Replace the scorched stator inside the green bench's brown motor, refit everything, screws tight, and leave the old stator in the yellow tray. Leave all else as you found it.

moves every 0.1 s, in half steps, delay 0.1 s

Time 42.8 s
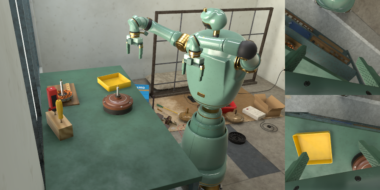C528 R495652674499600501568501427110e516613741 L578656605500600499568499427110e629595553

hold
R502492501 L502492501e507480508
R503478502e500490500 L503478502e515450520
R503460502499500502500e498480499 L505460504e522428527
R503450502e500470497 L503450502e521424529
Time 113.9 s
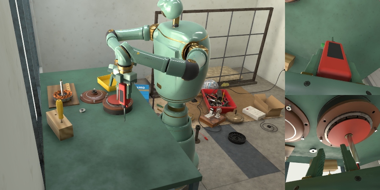C528 R468680615479582446593501465035e453630711 L485651531500600499575500433042e557610522

R533498465
R513498477
hold
R502498501
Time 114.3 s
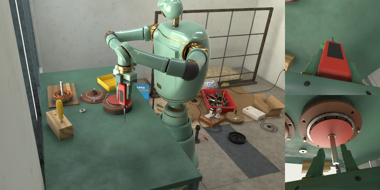C528 R476679608480582446594500465035e453630702 L485651530500600499575500433042e557610522

hold
R503502500
R498514493
R494528482500500500497
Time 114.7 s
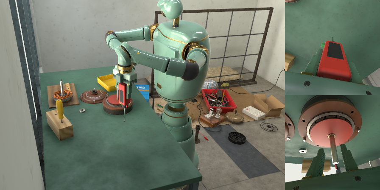C528 R476679608480582446594500465035e453630701 L485651531500600499575500433042e557610522

R490540474
R489544469
R491536473
R492524481
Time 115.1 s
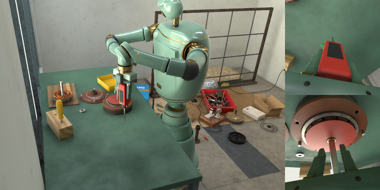C528 R474687603480582447594500465032e455635697 L485651531500600499575500433042e557610522

R496516489
R498512496
R501512498
R503510500
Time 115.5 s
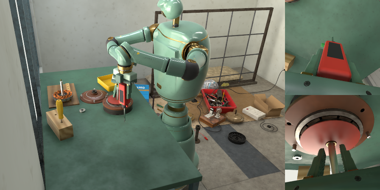C528 R473691600480582446594500465032e456638695 L485651531500600499575500433042e557610522

R502504501
hold
hold
R500504500500500500496
hold
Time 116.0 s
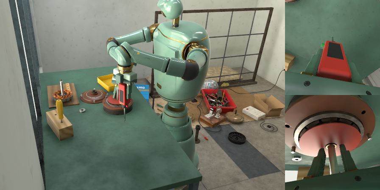C528 R473693600480582446594500465032e456639695 L485651531500600499575500433042e557610522

R502504501501500498496
hold
R502504501500500500496
hold
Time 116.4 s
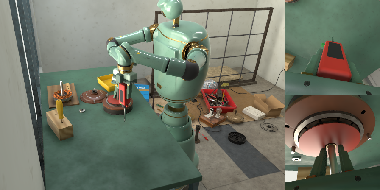C528 R473693600480582446594500465025e456639695 L485651531500600499575500433042e557610522

R502504501500500500496
hold
R502504501501500498496
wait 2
R502494501
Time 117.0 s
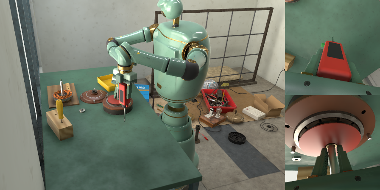C528 R473693600480582446594500465021e456640696 L485651531500600499575500433042e557610522

R502484501
R502474501
R502466501
R502452501
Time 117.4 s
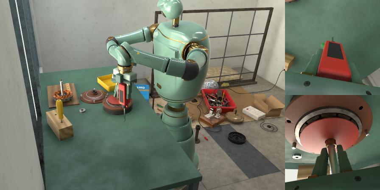C528 R473689600480582446594500465021e455638695 L485651531500600499575500433042e557610522

R502436501
R503428500
R503424500e494442495
R504426501e495442496
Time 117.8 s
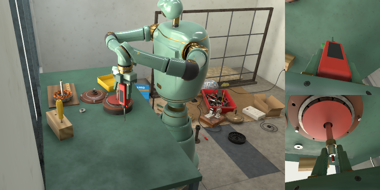C528 R473676600480582446594500465021e454630695 L485651531500600499575500433042e557610522

R499428502e497448500
R476444504500506500500
R448462508500514500500
R420482511500522500500
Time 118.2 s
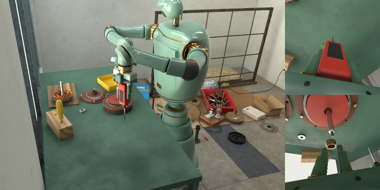C528 R469663600478582447593500462021e453619695 L486651531500600499575500433042e557610522

R399498515500528500500
R390506518500530500500
R390506518499530502500
R390506518499530502500
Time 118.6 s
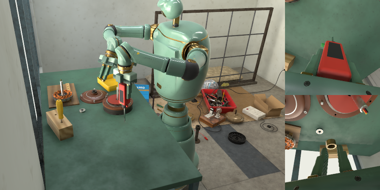C528 R448662603469582452583499445021e453618700 L485651531500600499575500433042e557610522

R390506518500530500500
R390506518500532500500
R391506516500532503500
R395504517500530503500
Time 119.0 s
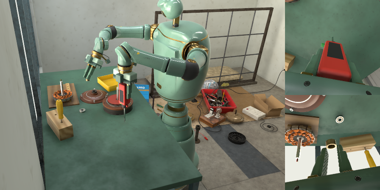C528 R423664606459582461568499427021e453619700 L485651531500600499575500433042e557610522

R401504516499528502500
R419504513499522502500
R444502510499516502500
R474500505
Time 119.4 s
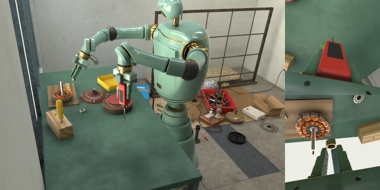C528 R404665609452582469554500416021e453621695 L485651531500600499575500433042e557610522

R493498502500504500500
R502498501
hold
R497500500
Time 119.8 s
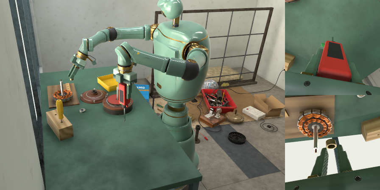C528 R402665610451582470552500414021e453621694 L485651531500600499575500433042e557610522

R481500505
R463500512
R442502518
R430502521
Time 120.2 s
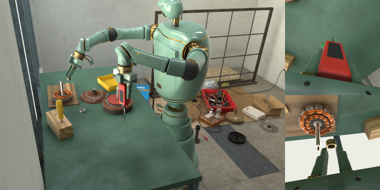C528 R396665611452582470552500414021e454621693 L485651531500600499575500433042e557610522

R438502518
R455502513
R475500509
hold
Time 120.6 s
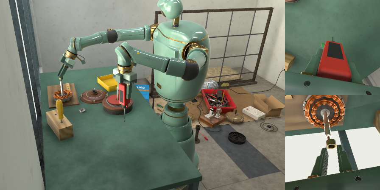C528 R383666614451582471552500414021e455623688 L485651531500600499575500433042e557610522

hold
hold
R502500501
R502504501
R502508501
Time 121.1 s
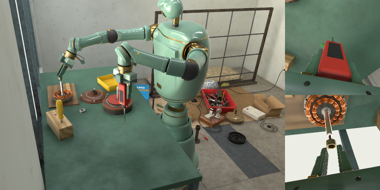C528 R383666615451582471552500414021e455623688 L485651531500600499575500433042e557610522

R502510501
R502510501
R502510501
R502510501
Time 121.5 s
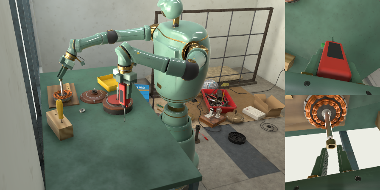C528 R383668615451582471552500414021e455624688 L485651531500600499575500433042e557610522

R502510501
R502510501
R502510501
R500508503
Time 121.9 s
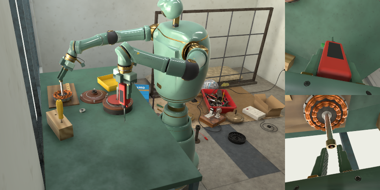C528 R383670615451582470552500414021e455625688 L485651531500600499575500433042e557610522

hold
R500500503
hold
hold
R500510503e500498500
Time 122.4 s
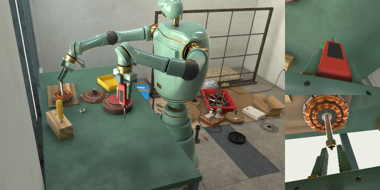C528 R383672615451582470552500414021e455626688 L485651531500600499575500433042e557610522

R500528503
R500546503
R499556502
R499556502
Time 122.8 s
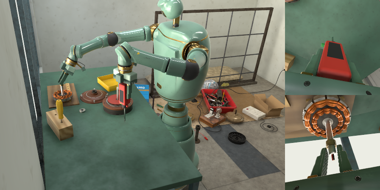C528 R383679615451582470552500414021e455628687 L485651531500600499575500433042e557610522

R500556503
R500548503
R502534501
R502520501
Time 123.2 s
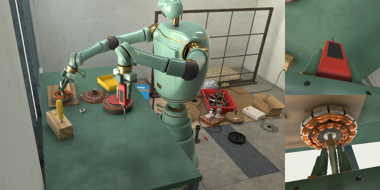C528 R383690615451582470552500415021e457634685 L485651531500600499575500433042e557610522

R502516501500500500511
R502512501
hold
R502498501
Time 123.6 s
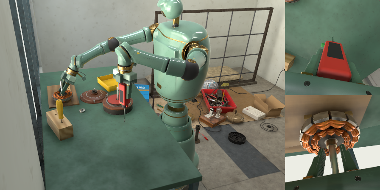C528 R383693615451582470552500414032e457636684 L485651531500600499575500433042e557610522

hold
hold
R509480507
R520462513
R531452522500498500500e480470561
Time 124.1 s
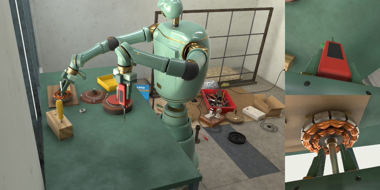C528 R384690616451582470552500414032e457635686 L485651530500600500575500433042e557610522

R541452529503494500510
R548464543509484495500
R553478549515476491510
R555488556519470489500
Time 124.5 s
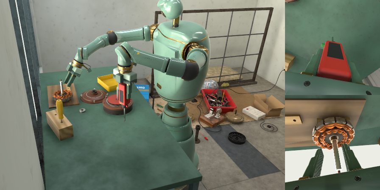C528 R393682623455584470558503419050e453629700 L485651531500600500575500433042e557610522

R557490557519468489508
R558492558519470489500
R560492560520470488508
R557494560520470488500
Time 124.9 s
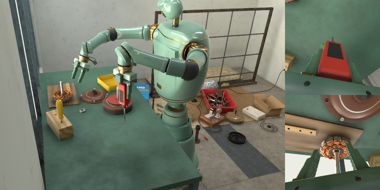C528 R405681635467591474575508434066e453626714 L485651531500600500575500433042e557610522

R556492559519468489508
R557492560519468489500
R557492560519470489508e509478540
R559492561520470488500
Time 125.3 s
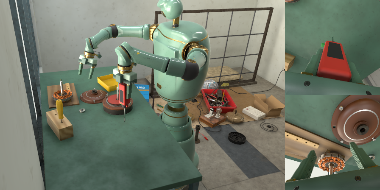C528 R417679648478596481588510453082e455624724 L485651531500600500575500433042e557610522

R559490561520470488508
R558492563520468490500
R556492562520468490509
R558492563520470488500
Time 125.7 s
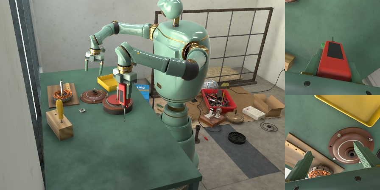C528 R429678661488599491596509475099e458620733 L485651531500600500575500433042e557610522

R556490562520470488508
R556490562519470489500
R553490559519472489503
R541494548516478492500
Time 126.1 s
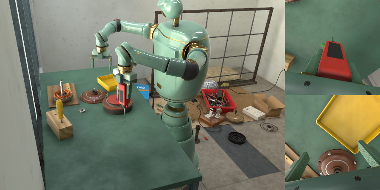C528 R441676674496600503600504498110e461617741 L485651531500600500575500433042e557610522

R528496532512484494500
R516498518
R508498506502498497500
hold
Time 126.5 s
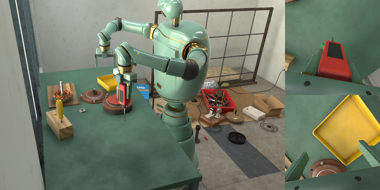C528 R446675680499600509600501507110e463616744 L485651531500600499575500433042e557610522

hold
B500500501
B499500509
B496499523
B493498539
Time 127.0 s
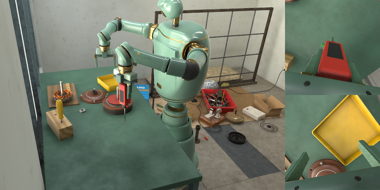C528 R446675678499600510600500508110e462616743 L487651530500600499575499434042e559610522

B490497552
B489497562
B488497567
B487497569
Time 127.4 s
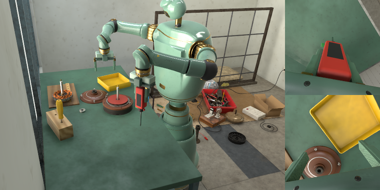C528 R447675663498600509597500523110e454616729 L509651522500600499584500446042e582610524

B488497566
B490497559
B491497549
B494498533
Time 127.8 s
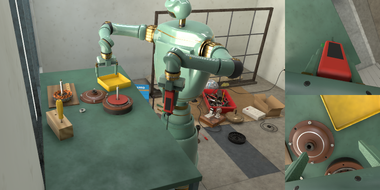C528 R452675642496600509591500541110e446616708 L541651516500600499593500463042e611610532

B497500517
B498500511
B498500518
B496499533
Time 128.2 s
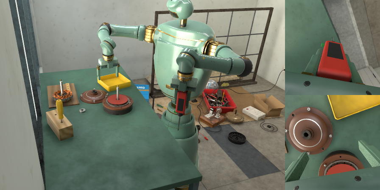C528 R455675635495600509588500547110e444616701 L552651515500600500595500470042e621610536

B494499548
B493499559
B493498566
B492498568
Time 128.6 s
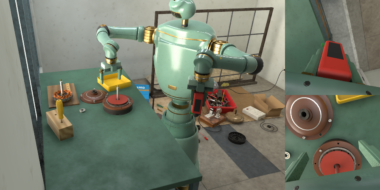C528 R462675621494600508581500559110e442616685 L574651515500600499599500483042e639610545

B492498568
B493499560
B494499550
B496499535
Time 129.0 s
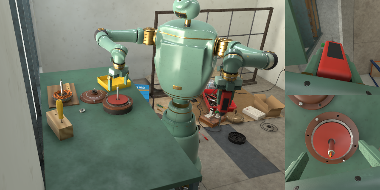C528 R474675602493600507568500573110e442616661 L605651520500600500600500502042e663610562

B498500519
hold
hold
hold
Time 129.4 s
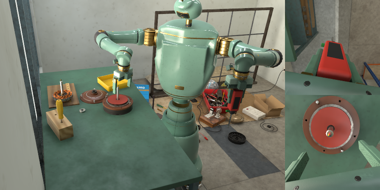C528 R479675596492600506563500578110e444616652 L615651523500600500600500509042e671610569

R500502503
R502518501
R504536498
R507552498500502500500
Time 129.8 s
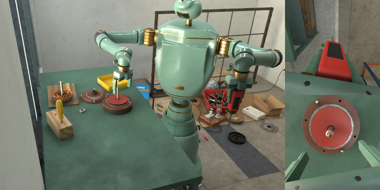C528 R479677596492600506563500578110e444617652 L615651523500600500600500509042e670610569

R506562499
R504560501
R502554501
R500542503
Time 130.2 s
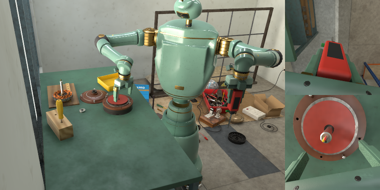C528 R480689595492599507563500577110e444623650 L615651523500600500600500509042e670610569

R496528505
R492514507
R490504510
R490500510
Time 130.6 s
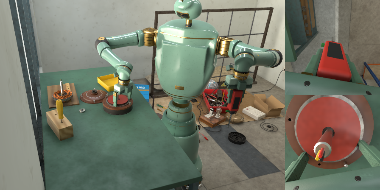C528 R480696596493600506563500577110e444626651 L615651523500600500600500509042e670610569

R491498508
hold
hold
R502500501500500500490
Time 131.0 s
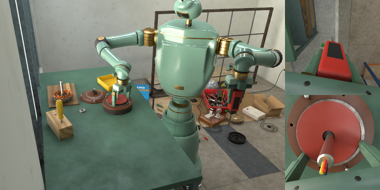C528 R478696597493600506563500577110e444626653 L615651523500600500600500509042e670610569

R502500501500500500490
hold
R499498502
hold
R499498502500500500504
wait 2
R502500501
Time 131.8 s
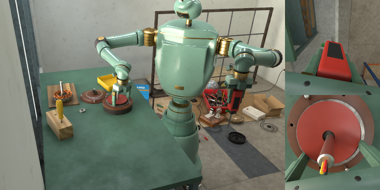C528 R478696597493600506563500577109e444626653 L615651523500600500600500509042e670610569

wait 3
R502492501
R504482501
R504470501
R503458500
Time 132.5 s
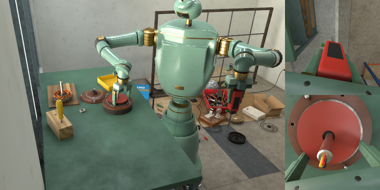C528 R479694597493600506563500577109e444625653 L615651523500600500600500509042e670610569

R502446501
R502438501
R502432501
R500432500
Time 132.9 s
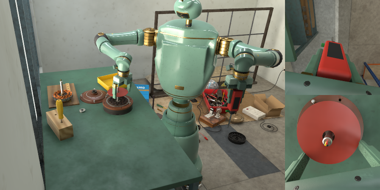C528 R479682597493600506564500577108e443620654 L615651523500600500600500509042e670610569

R499434502
R493438502
R465456509
R436478514500500500500
